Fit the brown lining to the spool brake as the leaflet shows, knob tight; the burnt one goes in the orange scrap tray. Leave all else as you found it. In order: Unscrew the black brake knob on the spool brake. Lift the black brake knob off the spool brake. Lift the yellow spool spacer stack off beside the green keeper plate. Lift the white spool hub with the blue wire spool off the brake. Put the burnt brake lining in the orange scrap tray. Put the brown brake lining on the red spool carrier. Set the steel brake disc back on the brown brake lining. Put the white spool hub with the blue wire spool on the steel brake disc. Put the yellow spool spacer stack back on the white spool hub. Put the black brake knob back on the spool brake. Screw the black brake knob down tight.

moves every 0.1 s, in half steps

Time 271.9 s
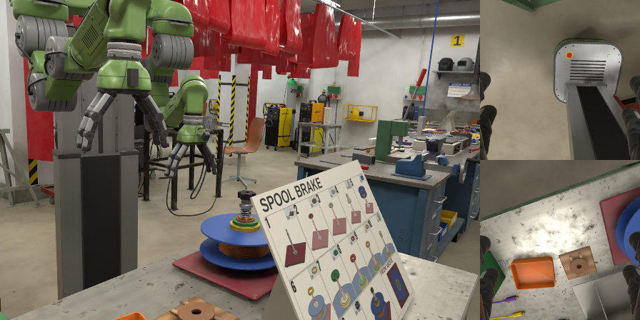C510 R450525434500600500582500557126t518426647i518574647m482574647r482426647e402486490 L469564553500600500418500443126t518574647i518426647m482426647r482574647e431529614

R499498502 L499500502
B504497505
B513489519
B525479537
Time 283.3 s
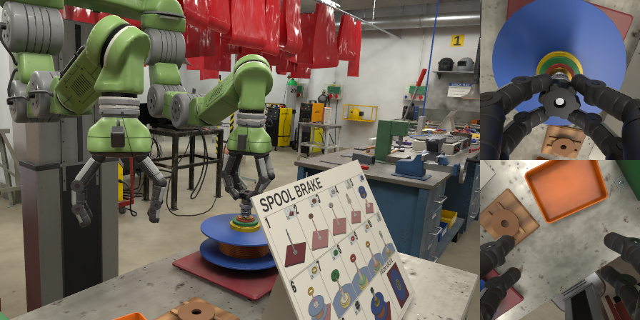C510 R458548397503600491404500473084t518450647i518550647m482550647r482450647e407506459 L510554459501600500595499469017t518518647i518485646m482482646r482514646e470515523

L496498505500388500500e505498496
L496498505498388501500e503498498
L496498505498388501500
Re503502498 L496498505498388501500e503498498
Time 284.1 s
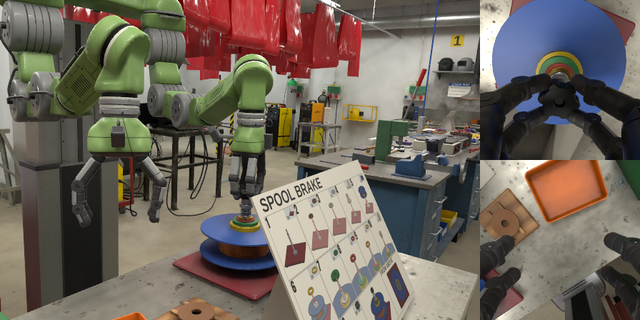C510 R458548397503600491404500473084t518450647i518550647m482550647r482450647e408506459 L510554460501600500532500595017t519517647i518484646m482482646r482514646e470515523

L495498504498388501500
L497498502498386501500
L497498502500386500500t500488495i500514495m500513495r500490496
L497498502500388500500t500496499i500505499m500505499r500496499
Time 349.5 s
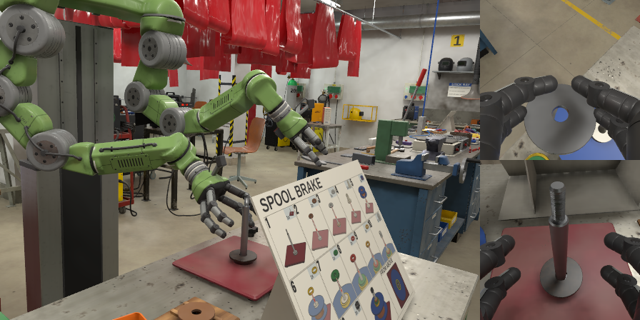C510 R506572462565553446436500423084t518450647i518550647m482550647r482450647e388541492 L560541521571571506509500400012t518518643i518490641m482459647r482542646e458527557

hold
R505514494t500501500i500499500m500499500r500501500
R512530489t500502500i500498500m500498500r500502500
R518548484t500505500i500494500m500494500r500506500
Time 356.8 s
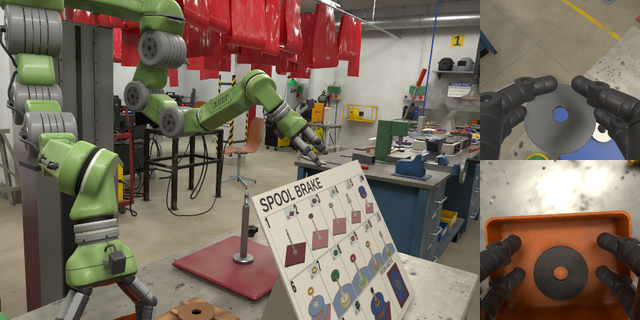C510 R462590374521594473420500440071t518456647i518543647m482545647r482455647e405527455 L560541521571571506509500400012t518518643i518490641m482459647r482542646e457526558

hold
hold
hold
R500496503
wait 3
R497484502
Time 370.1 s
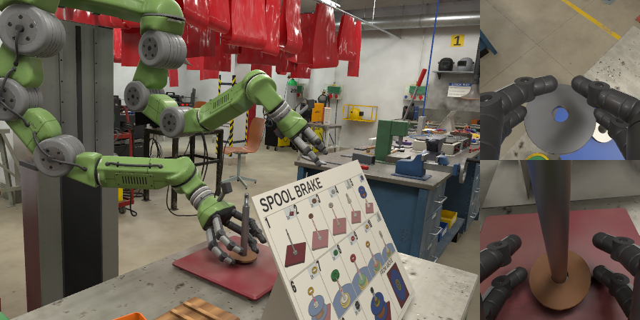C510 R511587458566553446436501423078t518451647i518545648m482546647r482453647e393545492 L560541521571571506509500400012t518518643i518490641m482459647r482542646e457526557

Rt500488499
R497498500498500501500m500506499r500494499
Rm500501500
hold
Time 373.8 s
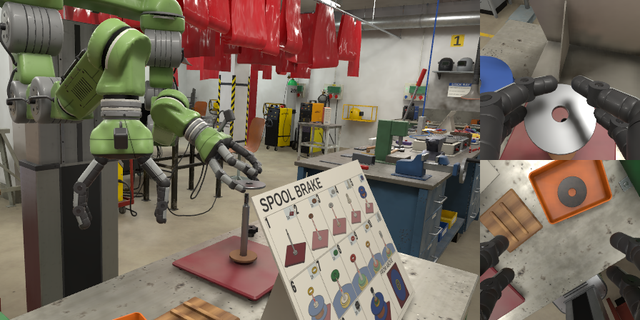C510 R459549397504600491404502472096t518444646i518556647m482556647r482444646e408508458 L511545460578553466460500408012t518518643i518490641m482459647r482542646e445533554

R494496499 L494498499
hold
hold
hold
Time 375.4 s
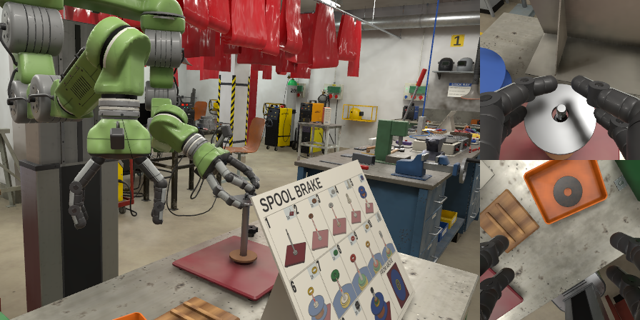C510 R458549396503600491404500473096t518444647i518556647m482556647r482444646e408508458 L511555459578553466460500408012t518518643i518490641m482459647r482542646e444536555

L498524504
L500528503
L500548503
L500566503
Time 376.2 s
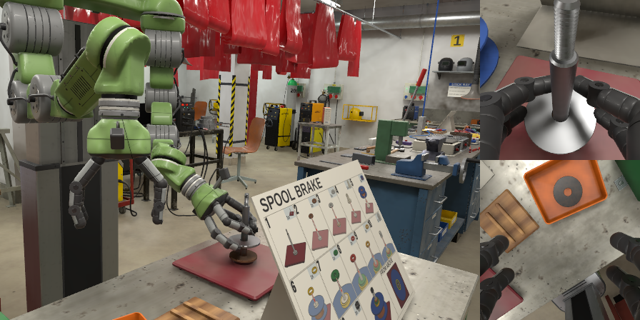C510 R458549396503600491404500473096t518444646i518556647m482556647r482444646e408508458 L511580459578553466460500408012t518518643i518490641m482459647r482542646e444541556

L500534503t500510503i500488504m500511499r500488499
L500522503502502499500t500529505i500467507m500494501r500505501
Lt500536503i500454505m500481501r500517501
L498502504500500500500t500532501i500461501m500479500r500519500
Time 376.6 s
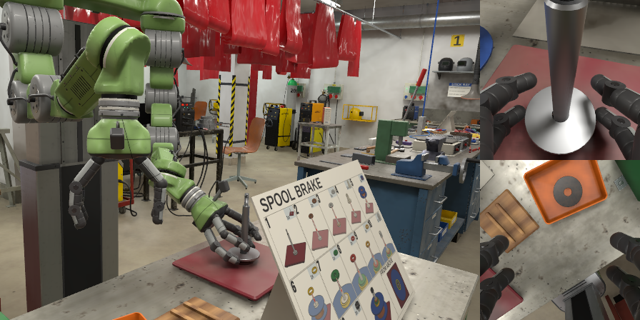C510 R458549396503600491404500473096t518444646i518556647m482556647r482444646e408508458 L511585459578552466459501409066t518543648i518462649m482453648r482548648e444543556

L498500504t500518499m500485499
L498500501498500501500r500506499
Lt500502499m500499499r500501499
hold
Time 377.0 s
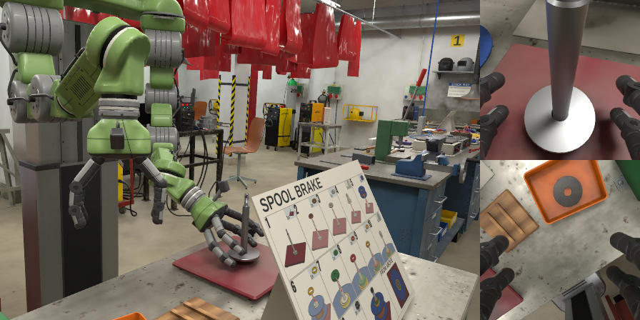C510 R458549396503600491404500473096t518444646i518556647m482556647r482444646e408508458 L511585459578553465459500409106t518561647i518439647m482439647r482561647e444543556

L500498503
hold
hold
hold
L497480502
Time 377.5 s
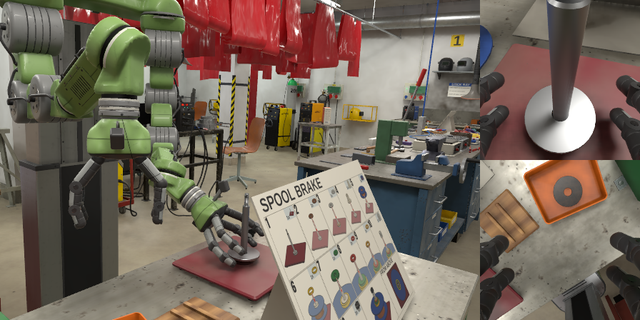C510 R458549396503600491404500473096t518444646i518556647m482556647r482444646e408508458 L511585459578553465459500409106t518561646i518439647m482439646r482561646e444543556

L494458505
L490430507
L489406508
L488390507
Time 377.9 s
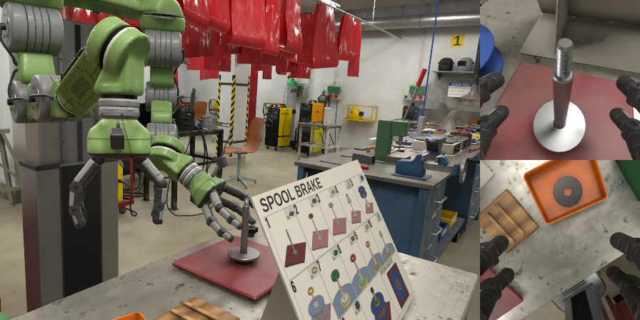C510 R458549396503600491404500473096t518444646i518556647m482556647r482444646e408508458 L509569460578553465459500409106t518561646i518439647m482439646r482561646e444540558

L489388505
L492390506
L497396510501498502500t500497500i500502500m500502500r500498500
L513418521504498509500t500494501i500505501m500506501r500493501
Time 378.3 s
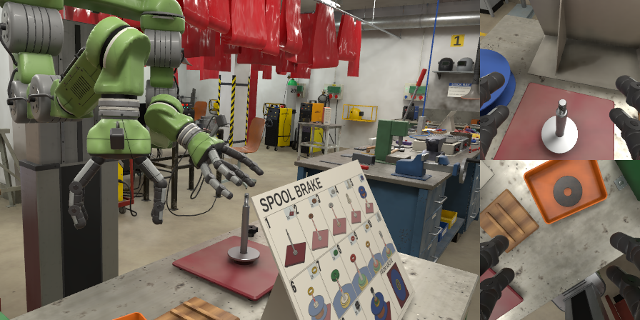C510 R458549396503600491404500473096t518444646i518556647m482556647r482444646e408508458 L508546462577554465459500409104t518560646i518440647m482440646r482560646e444535557

L532442531507498517500t500497500i500502500m500502500r500497500
L554468543511500525500t500497500i500504500m500505500r500495500
L571488552514500532500t500496500i500506500m500504500r500496500
L580498558516500535500i500504500m500505500r500495500
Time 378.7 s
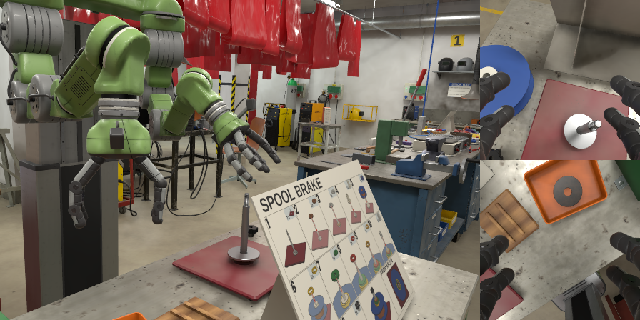C510 R458549396503600491404500473096t518444646i518556647m482556647r482444646e408508458 L520541471564571471459500409093t518554647i518446647m482445647r482554647e448529554

L580502558516498535500t500496500i500506500m500505500r500495500
L577512555516498535500t500493500m500505500r500495500
L572524551516500535500t500491500m500505500r500495500
L566540549516500535500i500504500m500505500r500495500
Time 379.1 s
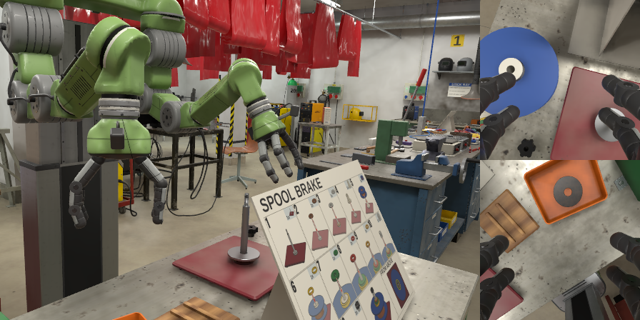C510 R458549396503600491404500473096t518444646i518556647m482556647r482444646e408508458 L536546483543588481459500409080t518546647i518450647m482451647r482548647e459521548

L563552545515500534500t500499500i500504500m500505500r500495500
L563560545515500534500i500504500m500505500r500495500
L560562545516500535500t500498500i500504500m500505500r500495500
L560564545516500535500t500498500i500504500m500505500r500495500
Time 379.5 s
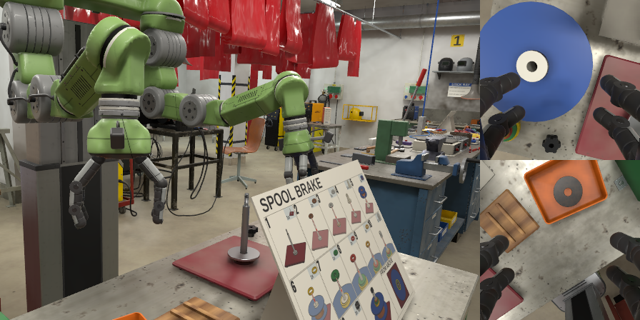C510 R458549396503600491404500473096t518444647i518556647m482556647r482444646e408508458 L548558491521597491459500409076t518545647i518454647m482456647r482543647e475515543

L558560542514500532500t500497500i500504500m500505500r500496500
L548546534511498525500t500496500i500505500
L531530525507500517500t500496500i500505500
L512514513505500506500m500505500r500495500
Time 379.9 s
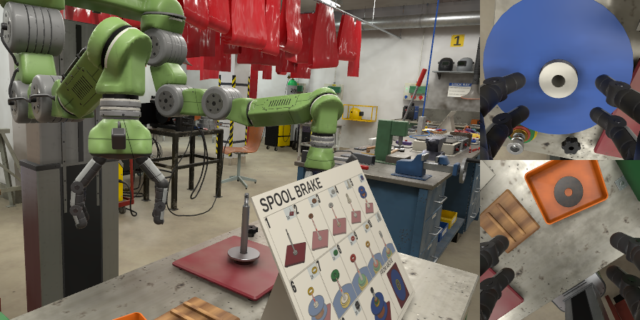C510 R459549396503600491404500473096t518444646i518556647m482556647r482444646e408508458 L558569499499600500459499409065t518540647i518460647m482461647r482540647e491509539

Lt500493499i500511499m500512499r500488499
Lt500499500i500501500m500499500r500501500
Lm500496500r500504500
L498500501
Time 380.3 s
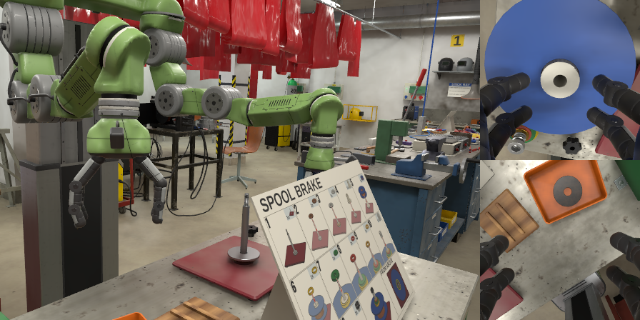C510 R458549396503600491404500473096t518444646i518556647m482556647r482444646e408508458 L558569499500600500460500409060t518538647i518463647m482463647r482538646e491509539

Lt500501500
hold
L498500501
hold
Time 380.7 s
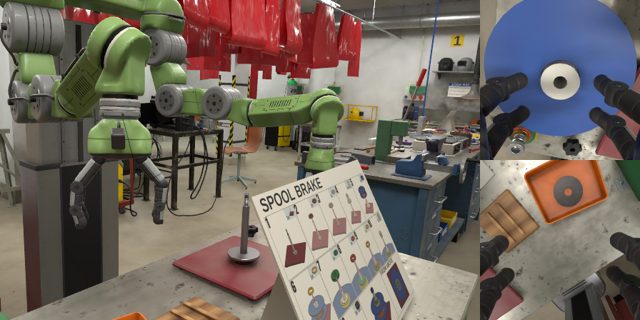C510 R459549396503600491404500473096t518444646i518556647m482556647r482444646e408508458 L558570499500600500460500409061t518539647i518462647m482461647r482539646e491509539

hold
hold
hold
L498512501t500499500m500501500r500499500
L498526501t500497500i500502500m500503500r500497500
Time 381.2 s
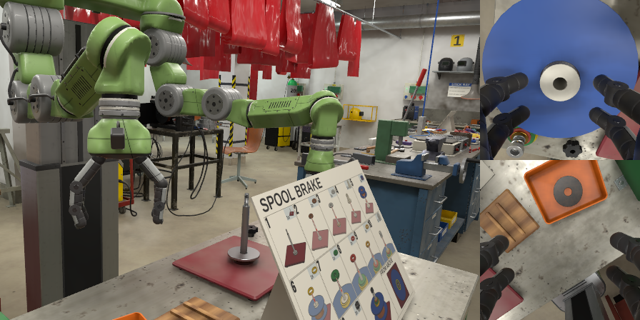C510 R458549396503600491404500473096t518444646i518556647m482556647r482444646e408508458 L558572499500600500460500409061t518538647i518462647m482461647r482539646e491509539

L497538502t500494499i500509498m500509499r500491499
L497542502t500498500i500502500m500502500r500498500
L495536504
L497522502500502500500t500498501i500502501m500502501r500498501
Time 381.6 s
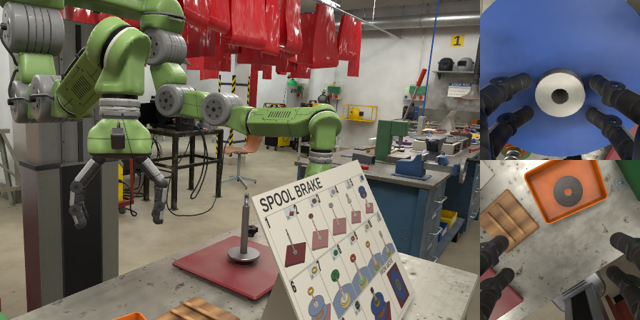C510 R458549396503600491404500473096t518444647i518556647m482556647r482444646e408508458 L558580499500600500460500409055t518535647i518465647m482465646r482535646e491513539

L498510501t500495500i500505500m500505500r500495500
Lt500493500i500508500m500507500r500493500
Lt500489500i500511500m500512500r500488500
L498508504500498500500t500488500i500512500m500512500r500488500
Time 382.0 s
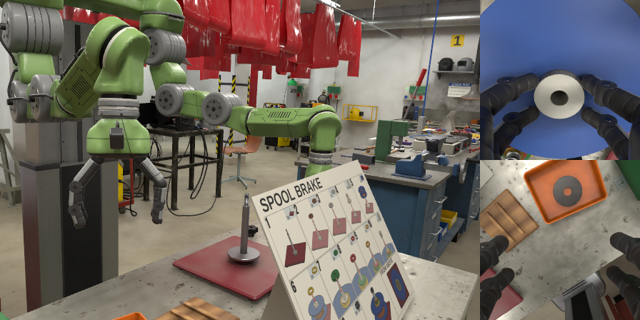C510 R458549396503600491404500473096t518444647i518556647m482556647r482444646e408508458 L558580499501600500459500409040t518528647i518472647m482471647r482530646e491513538

Lt500494500i500507500m500511500r500488500
Lt500500499i500499500m500501500r500499500
Lt500485494i500520493m500518493r500483494
Lt500472488i500537483m500535483r500466484
L495506504t500463481i500548471m500546472r500454473
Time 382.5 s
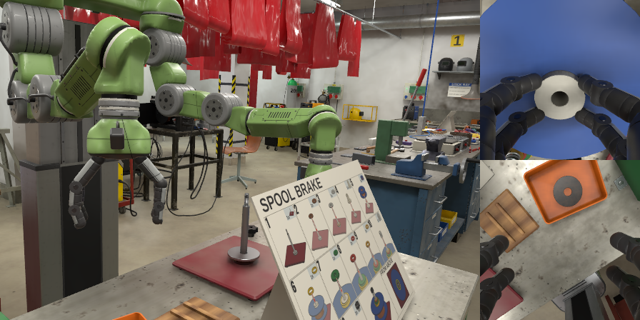C510 R458549396503600491404500473096t518444647i518556647m482556647r482444646e408508458 L558580499501600500460500409032t519523646i518475646m482478646r482523646e491513539

L495498504t500465482i500547472m500545473r500456474
L497488502r500458475
L497476502i500546473
L497462502i500547472m500543474
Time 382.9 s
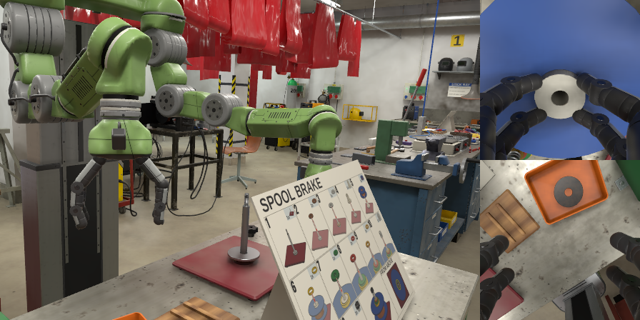C510 R459549396502600491404500473096t518444647i518556647m482556647r482444646e408508458 L558580499500600500459500409030t520522646i518476646m482480646r482521645e491513539

L496440498
L491422494499496498500
L478408484499490498500
L468408474499482498500
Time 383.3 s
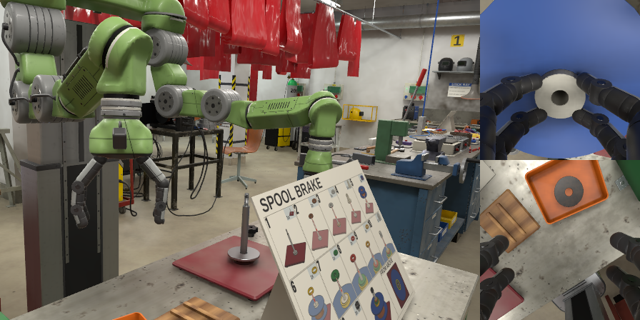C510 R459549396502600491404500473096t518444646i518556647m482556647r482444646e408508458 L557571499499600500461500408030t520522646i518476646m482480646r482521645e489510539

L460412465499478498500
L456418463499476498500
L454414462499476498500
L456412463499474498500
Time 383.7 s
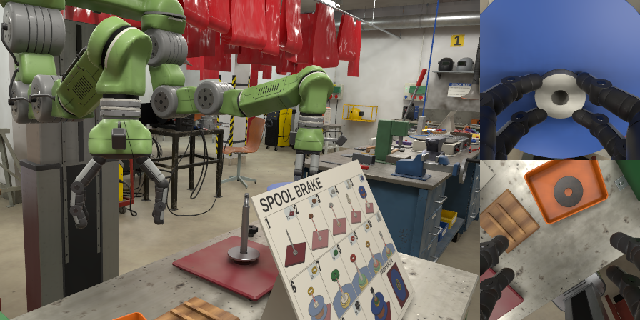C510 R459549396502600491404500473096t518444646i518556647m482556647r482444646e408508458 L547554490500600500479500402030t520522646i518476646m482480646r482521645e485505536

L454414464500474500500
L454414464500476500500
L454414464499476498500
L454420464499476498500
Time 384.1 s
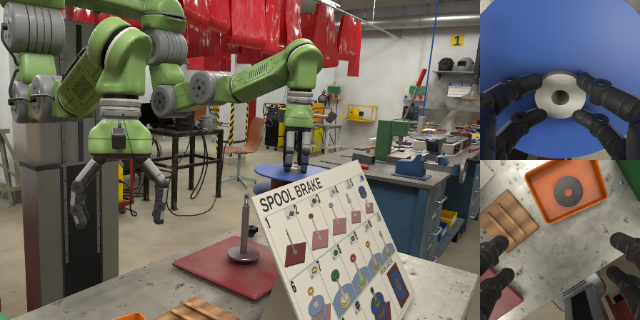C510 R459549396502600491404500473096t518444646i518556647m482556647r482444646e408508458 L539542484500600500495500400030t520522646i518476646m482480646r482521645e481498533

L455432466499478498500
L454444464499480498500
L448462459499480498500
L441476454498478501500
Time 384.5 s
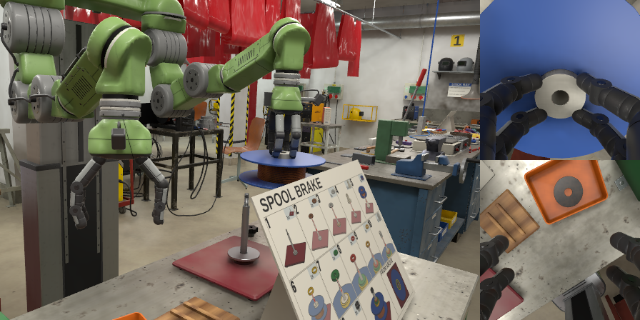C510 R459549396502600491404500473096t518444647i518556647m482556647r482444646e408508458 L530532476500600500511500401030t520522646i518476646m482480646r482521645e477494529

L434484451498476501500
L432484451499476498500
L437486455499480498500
L447486462500482500500e485498476
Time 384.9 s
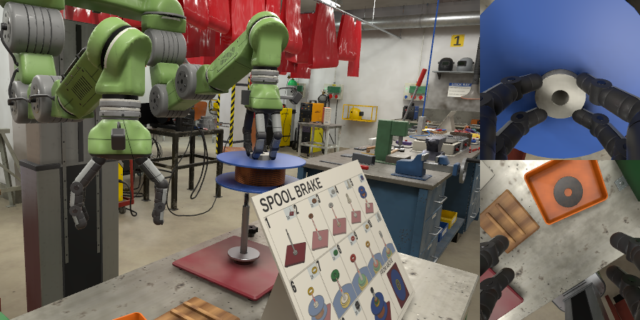C510 R459549396502600491404500473096t518444646i518556647m482556647r482444646e408508458 L515532464501600500529500404030t520522646i518476646m482480646r482521645e472495524

L461486474498488501500e491494482
L475488486498492501500e495490489
Le498488497
L497486502e502492496
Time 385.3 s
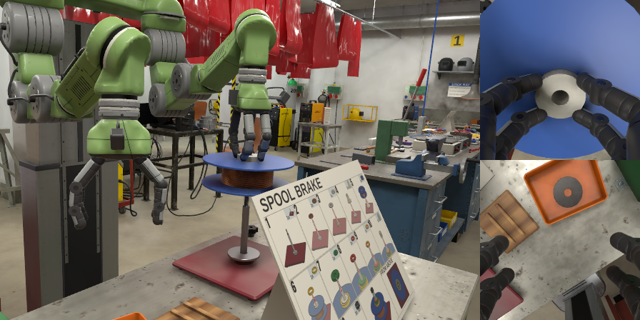C510 R458549396503600492404500473096t518444646i518556647m482556647r482444646e408508458 L509532459500600500536500407030t520522646i518476646m482480646r482521645e470495522

Le502492499
Le502492499
Le502490499
Le502490499
L496484505e502492499
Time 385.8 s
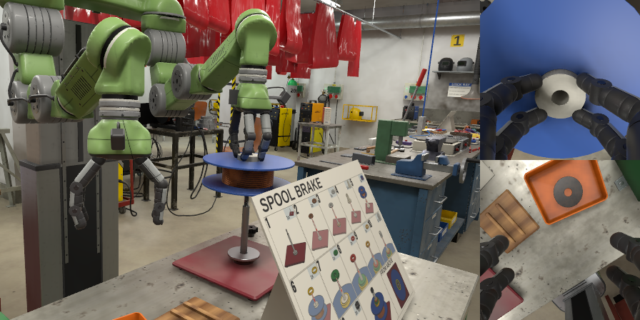C510 R459549396503600491404500473096t518444646i518556647m482556647r482444646e408508458 L509532459500600500536500407030t520522646i518476646m482480646r482521645e470495522

L495484506e500490500
L495484506e502492499
Le502490499
Le502490499
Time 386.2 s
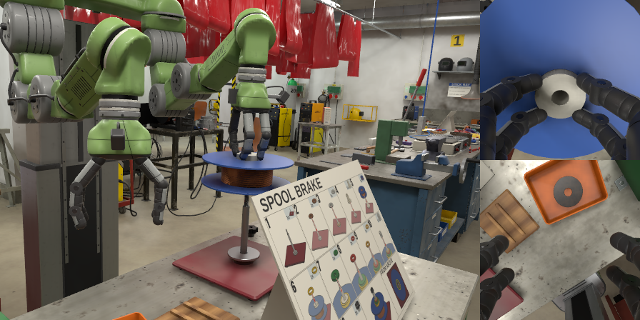C510 R459549396503600491404500473096t518444646i518556647m482556647r482444646e408508458 L509531460500600500536500407030t520522646i518476646m482480646r482521645e470495522

Le502490499
Le502492499
Le502492499
L498490504e503496498
L499496506e503500498
L499504506e502504499
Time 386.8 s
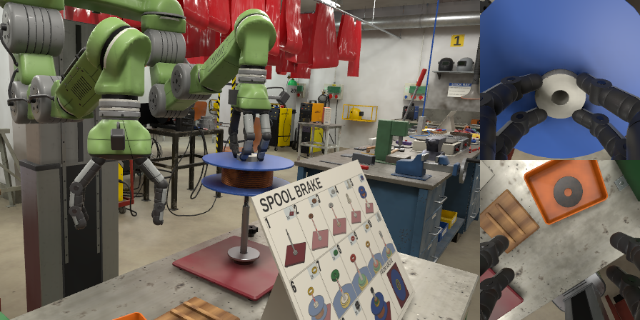C510 R459549396503600491404500473096t518444646i518556647m482556647r482444646e408508458 L509532459500600500536500407030t520522646i518476646m482480646r482521645e470495522

L501510504e500508500
Re503492498 L501516504e498514501
L499522506e498514504
L496522505e497510502
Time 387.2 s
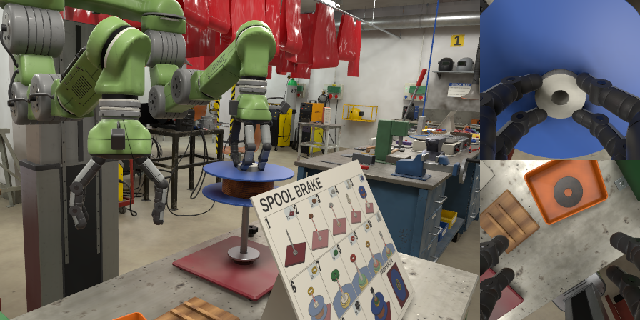C510 R459549396503600491404500473096t518444646i518556647m482556647r482444646e408507458 L510538460500600500536500407030t520522646i518476646m482480646r482521645e470499523

L495518504e500504500
L497508502499500498500
L498506504
L498502504
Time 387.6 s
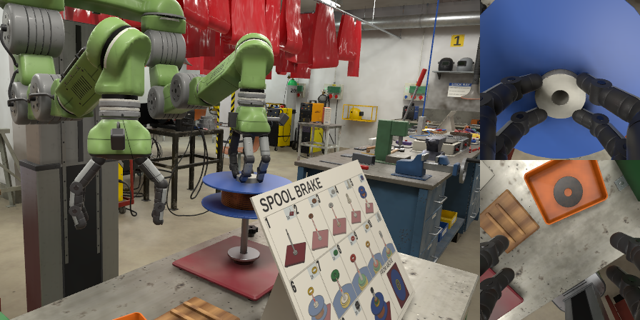C510 R459549396503600491404500473096t518444646i518556647m482556647r482444646e408507458 L509544460500600500536500407030t520522646i518476646m482480646r482521645e469502524

hold
hold
hold
hold
L498494504
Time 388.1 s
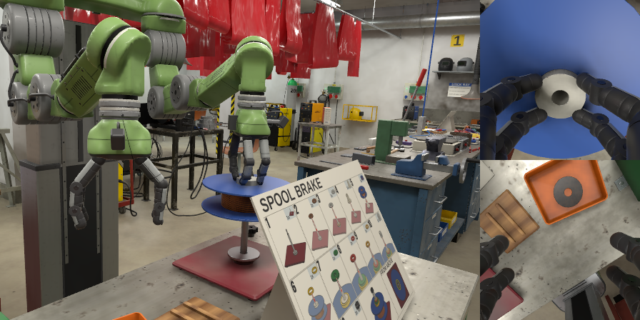C510 R459549396503600491404500473096t518444647i518556647m482556647r482444646e408507458 L510545460500600499536500407030t520522646i518476646m482480646r482521645e469502524

L498504504
L496522505
L498534504
L498552504
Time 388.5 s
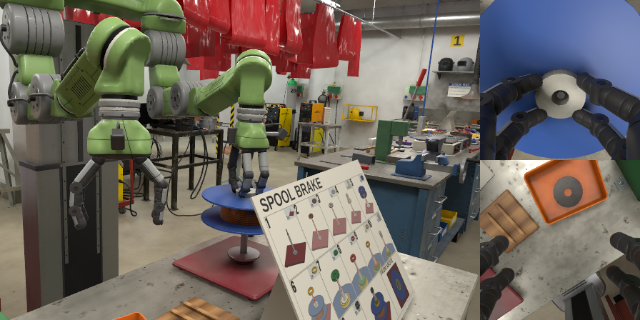C510 R458549396503600491404500473096t518444646i518556647m482556647r482444646e408507458 L510553460500600500536500407030t520522646i518476646m482480646r482521645e469507524

L498560504
L499558506
L498544504
L498530504
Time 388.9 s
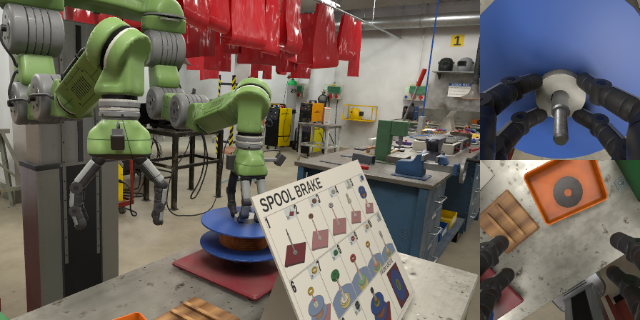C510 R459549396503600491404500473096t518444646i518556647m482556647r482444646e408507458 L509566460500600500536500407030t521522646i518476646m482480646r482521645e468515525

L498516504
L498506504499502498500
L498512504t498473488i500537482m500534482r500466483
Lt499491497i500514496m500513496r500488496
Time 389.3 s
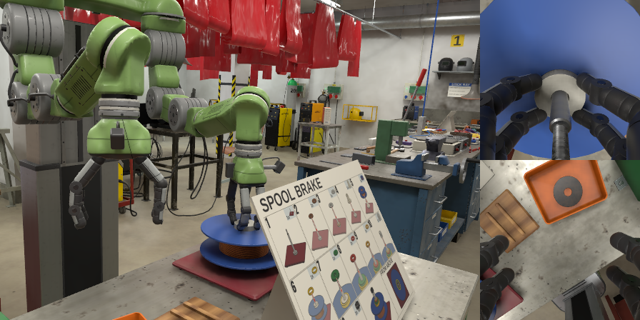C510 R458549396503600491404500473096t518444646i518556647m482556647r482444646e408507458 L509571459501600499535499406031t520522646i518476646m482480646r482521645e468518526

L499506506t500501500i500500501m500500501r500501500
Lt500501500i500499500m500499500r500501500
Lt500501500i500498500m500498500r500501500
L499508506501498502500t500501500i500498500m500498500r500501500
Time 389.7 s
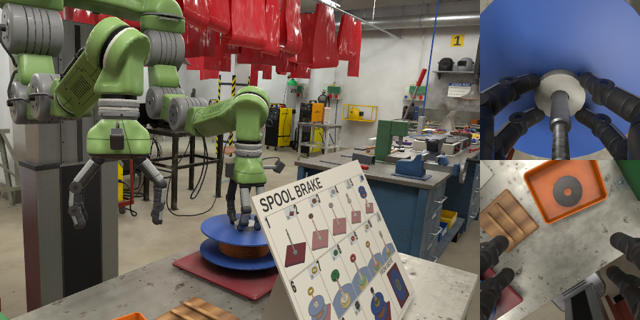C510 R458549396503600491404500473096t518444647i518556647m482556647r482444646e408507458 L509571459501600499535499406035t521525646i518474646m482478646r482523646e468518525

Lt499505500i500495500m500493500r500506500
Lt498513500i500488500m500485500r500514500
Lt498519499i500482500m500479500r500518500
Li500482500m500480500r500513500
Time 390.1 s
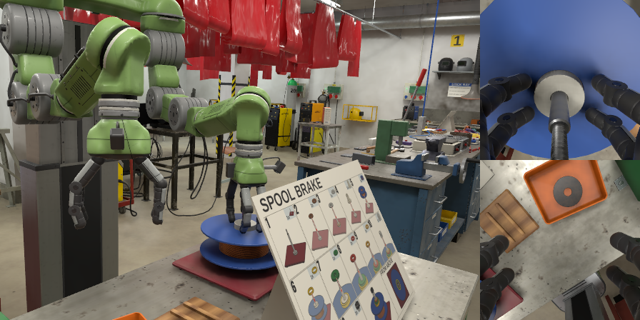C510 R458549396503600491404500473096t518444646i518556647m482556647r482444646e408507458 L510571459500600499536499407056t519537646i518465646m482466646r482535646e469518525

Lt499504500i500485500m500484500
L498504507t500498501i500490500m500489500r500501501
L498488507m500494500
L496466505i500500501m500500501r500499501
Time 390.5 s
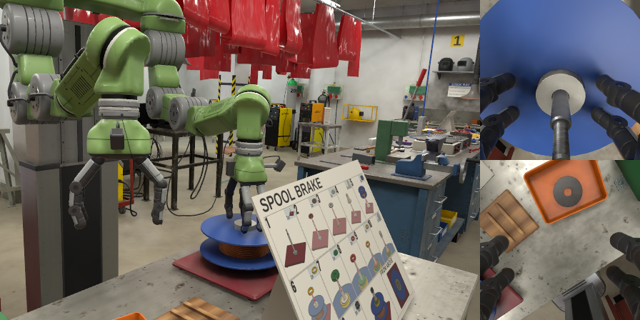C510 R458549396503600491404500473096t518444646i518556647m482556647r482444646e408507458 L510569460500600500536500407075t519541647i518450646m482450646r482541647e469517525

L498432504t500499500i500508501m500507501r500499500
L498406504i500509501m500509501
L499404508
L501418514500498500500t500501500i500503500m500503500r500501500
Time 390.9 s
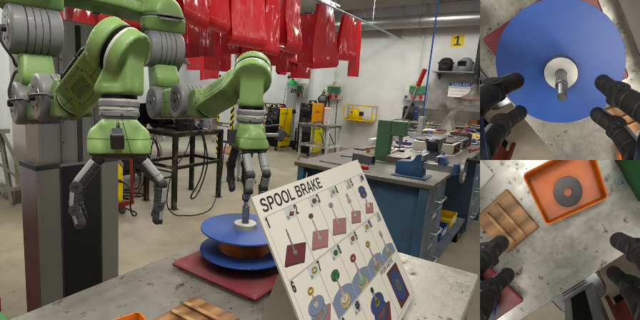C510 R458549396503600491404500473096t518444646i518556647m482556647r482444646e408507458 L510551460500600499536499407066t519540647i518458647m482458647r482540647e469508524

L510446537501488502500
L519474563503476500500t500503500i500498500m500498500r500503500
L526494583503466500500
L531504596501462502500t500503500r500503500
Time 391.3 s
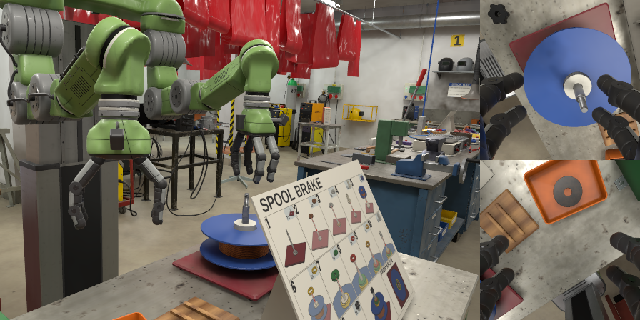C510 R458549396503600492404500473096t518444647i518556647m482556647r482444646e408507458 L514545474501600499553499415070t519543647i518457647m482457647r482542647e469506531

L532518601501460502500i500498500m500498500
L529530598501460502500t500502500i500497500m500497500r500503500
L529540593503460500500r500502500
L530548592503462500500t500502500m500497500r500502500
